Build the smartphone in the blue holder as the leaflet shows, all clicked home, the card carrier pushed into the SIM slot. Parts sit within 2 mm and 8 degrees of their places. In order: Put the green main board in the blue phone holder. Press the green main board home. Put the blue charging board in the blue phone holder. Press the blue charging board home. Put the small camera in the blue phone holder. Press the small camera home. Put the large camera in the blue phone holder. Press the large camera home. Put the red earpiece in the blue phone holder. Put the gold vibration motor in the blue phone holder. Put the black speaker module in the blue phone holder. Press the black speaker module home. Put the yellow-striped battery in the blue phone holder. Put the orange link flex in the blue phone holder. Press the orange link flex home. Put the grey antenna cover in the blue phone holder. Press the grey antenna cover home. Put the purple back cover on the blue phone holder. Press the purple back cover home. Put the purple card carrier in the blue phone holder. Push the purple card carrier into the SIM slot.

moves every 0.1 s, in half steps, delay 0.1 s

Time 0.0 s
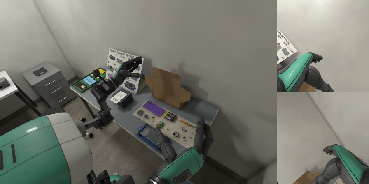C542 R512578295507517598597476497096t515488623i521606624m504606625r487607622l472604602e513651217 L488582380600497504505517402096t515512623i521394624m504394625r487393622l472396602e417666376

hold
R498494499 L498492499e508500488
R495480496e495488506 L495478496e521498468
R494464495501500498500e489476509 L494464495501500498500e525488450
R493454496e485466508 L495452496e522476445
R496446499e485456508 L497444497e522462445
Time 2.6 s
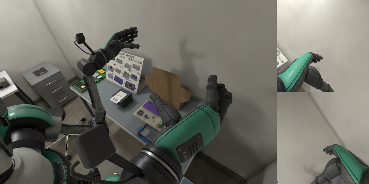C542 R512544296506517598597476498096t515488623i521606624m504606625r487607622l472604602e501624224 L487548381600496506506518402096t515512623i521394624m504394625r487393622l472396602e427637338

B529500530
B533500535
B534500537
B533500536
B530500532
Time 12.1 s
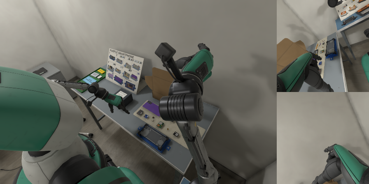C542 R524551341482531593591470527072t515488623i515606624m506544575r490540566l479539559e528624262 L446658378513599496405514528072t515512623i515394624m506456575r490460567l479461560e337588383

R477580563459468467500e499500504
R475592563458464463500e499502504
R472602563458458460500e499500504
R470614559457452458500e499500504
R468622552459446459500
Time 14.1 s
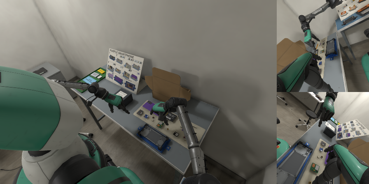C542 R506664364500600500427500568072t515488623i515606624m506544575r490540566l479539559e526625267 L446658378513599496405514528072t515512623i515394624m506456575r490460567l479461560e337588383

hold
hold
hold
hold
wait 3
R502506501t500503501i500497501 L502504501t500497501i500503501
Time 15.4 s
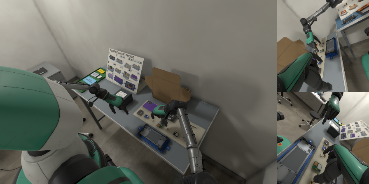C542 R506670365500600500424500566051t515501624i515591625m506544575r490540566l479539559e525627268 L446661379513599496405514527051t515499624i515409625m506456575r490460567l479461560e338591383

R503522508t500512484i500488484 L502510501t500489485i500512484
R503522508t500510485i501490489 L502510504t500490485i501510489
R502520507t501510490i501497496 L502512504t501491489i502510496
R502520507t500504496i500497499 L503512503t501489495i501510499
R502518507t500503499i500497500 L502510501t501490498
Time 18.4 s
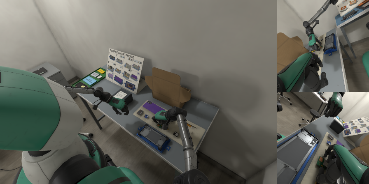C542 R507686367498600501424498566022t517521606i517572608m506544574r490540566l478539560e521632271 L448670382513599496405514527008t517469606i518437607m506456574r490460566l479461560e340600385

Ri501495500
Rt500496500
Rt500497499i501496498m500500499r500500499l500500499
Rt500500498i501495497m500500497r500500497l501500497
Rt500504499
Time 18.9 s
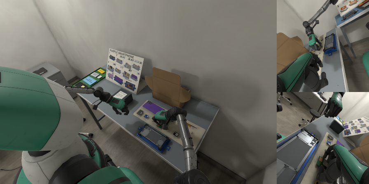C542 R507686367498600501424498566017t517524607i518567608m506544574r490540566l478539560e521631271 L448670382513599496405514527008t517469606i518437607m506456574r490460566l479461560e340600385

Rt500505499i500496499m500500497r500500497l501501497
Rm500500497r500500497l501500498
Rm500500497r500500497l500500498
Rm500500497r500500497l500500498
hold
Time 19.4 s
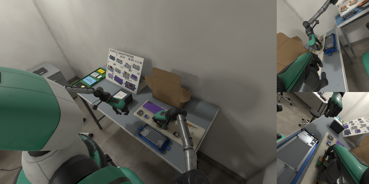C542 R507686367498600501424498566016t517525607i517567608m506544569r490540561l479539555e521631271 L448670382513599496405514527008t517469606i518437607m506456574r490460566l479461560e340600385

R498498499m500500497r500501497l500501498
R498484499
R498466499i501494498m500500497l500501498
R493446496m500500497r499501499
R478438489
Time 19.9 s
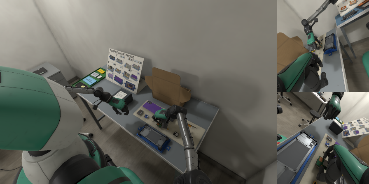C542 R507681367498600501424498566016t517525607i517567608m506544565r490541557l478541552e522631271 L448670382513599496405514527008t517469606i518437607m506456574r490460566l479461560e340600385

R448452471
R423474457m500501499r500501499l500501499e511498460
R411492449
R416500451
R436518463
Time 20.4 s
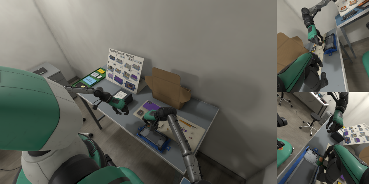C542 R490672357499600501424498565016t517525607i517567608m506545562r490542556l478542551e525629263 L448670382513599496405514527008t517469606i518437607m506456574r490460566l479461560e340600384

R460532479
R479536490
R494530498
R500516500
hold
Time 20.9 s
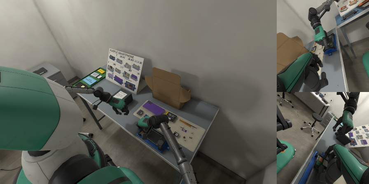C542 R482680353498600501424498565016t517525607i517567608m506545562r490542556l478542551e523633259 L448670382513599496405514527008t517469606i518437607m506456574r490460566l479461560e340600385

hold
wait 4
R501504498
R503508500
R503508500
R501504498
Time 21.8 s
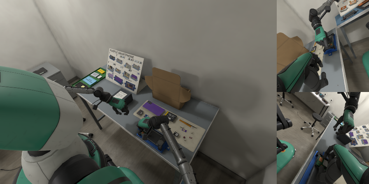C542 R483681353498600501424498565016t517525607i517567608m506545562r490542556l478542551e523634258 L448670382513599496405514527008t517469606i518437607m506456574r490460566l479461560e340600384

hold
hold
R500500500
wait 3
Rt499502499i500497499
Rt501500500i500499500
Rt500499500i500501500
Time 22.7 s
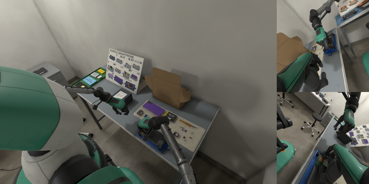C542 R483682353498600501424498565016t517525607i517567608m506545562r490542556l478542551e523634258 L448670382513599496405514527008t517469606i518437607m506456574r490460566l479461560e340600384

Rt500498500i500502500
Rt499497500i499503500
Ri499504500m500499505r500500503l500498504
Rm500498507r500499504l500499503
Rm500499507r500499503
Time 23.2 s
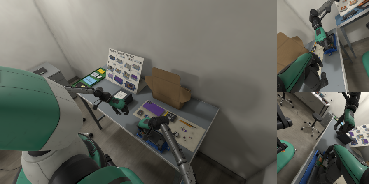C542 R483682353498600501424498565020t517522607i517570608m506544565r490542558l478541553e523634258 L448670382513599496405514527008t517469606i518437607m506456574r490460566l479461560e340600384

Rm500500504r500500502l501500502
Ri500502500r500500502
Ri500503500
Rr500500502l500500501
Rr500499502l500499501
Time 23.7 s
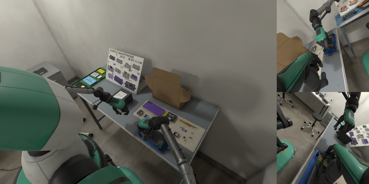C542 R483682353498600501424498565021t517522607i517571607m506543570r490541561l478540555e523634258 L448670382513599496405514527008t517469606i518437607m506456574r490460566l479461560e340600384

R500498500
R500496500i500499500
R500492500t500501499m500500501l501500501
R500490500m500500502r500500502l500500502
R500492500m500500503l500500502
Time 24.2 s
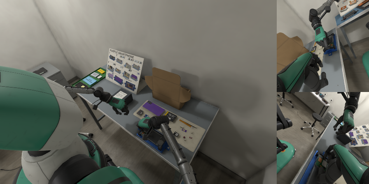C542 R483681353498600501424498565021t517522607i517572608m506543571r490540563l479540557e523633258 L448670382513599496405514527008t517469606i518437607m506456574r490460566l479461560e340600384

Rr500500502
Rl501500501
Rm500500501
hold
R500500500502500501500t501505500i501495500
R499500502505500504500t501511500i501489500
R500502503508500507500t500507500i500496500
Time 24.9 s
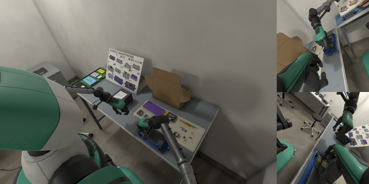C542 R483680353497600501424497565016t517525606i517569608m506543574r490540566l479539559e523633258 L448670382513599496405514527008t517469606i518437607m506456574r490460566l479461560e340600384

R500502503508500509500t500504498i500496498m500500499r500500499l500500499
R497502503508500509500t500495500i500498500m499500500r500500501l500500501
R497502503508500509500t500499501i500496501m500500501
R499502504506500508500t500501501i500496501m500500501r500500501
R499502504506500508500t500504500
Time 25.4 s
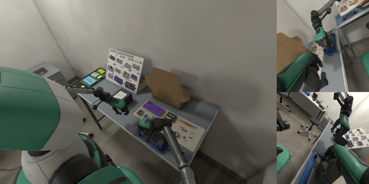C542 R482681355490599509425486565009t517529607i518562608m506543574r490540566l479539560e522635255 L448670382513599496405514527008t517469606i518437607m506456574r490460566l479461560e340600384

R499504502506500505500t500504500
R500506500503500503500t501507497i501493496m500500498r500500498l500500499
R498508499t500501500i500499500m500501500r500500499
R498510499t500501499i500498499
R500512500t500498502i499503502m500500501r500500501
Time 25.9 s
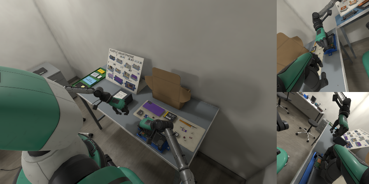C542 R482682355486598512425482564000t517536604i519558607m506544574r490540565l479539559e521637254 L448670381513599496405514527008t517469606i518437607m506456574r490460566l479461560e340600384

R500516500t500498502l500500501
R500518500t500497504
R500520500i500502501
Rt500496505
Rt500495506
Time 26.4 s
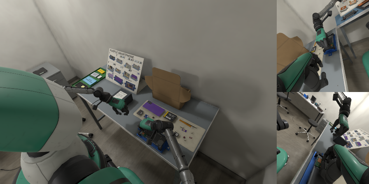C542 R482682355486598512426482564000t518537603i519559607m506543574r490540566l478539560e521637254 L448670381513599496405514527008t517469606i518437607m506456574r490460566l479461560e340600385

Ri499502501
Rt499494507
Rt499493507
R497506500499502502500t499486507i499508500 L490500499
R499482502t498481507i498511500 L475498492
R501468508499512502500t499479506i499508499 L455498482
R502464515497526500500t500487501i500503500 L440500472
R503474521496534499500t500502497e509488502 L432500465
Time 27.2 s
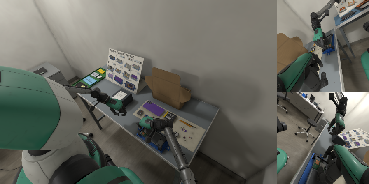C542 R482678357487598512430482569024t516518611i517570608m506543574r490540566l478539560e522635254 L441670379513599496405514527008t517469606i518437607m506456574r490460566l479461560e337586382

R503486524497536500500t501507496 L433500468
R503492524497536500500t500507497 L442502476
R500498524496536499500 L456502480498500499500
R500500524496536499500t500502499 L472500486
R502500525496536499500 L487500494
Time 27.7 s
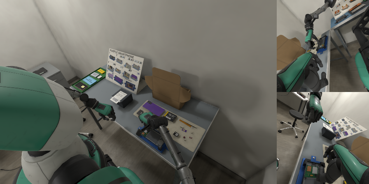C542 R483675362491599512454485588018t517523607i517570608m506543574r490540566l478539560e522635256 L427671372514599497405514527008t517469606i518437607m506456574r490460566l479461560e333573376

R503498524496536499500
R502498525497538500500
R502498525497538500500
R503498524496536499500
R503498524497536497500
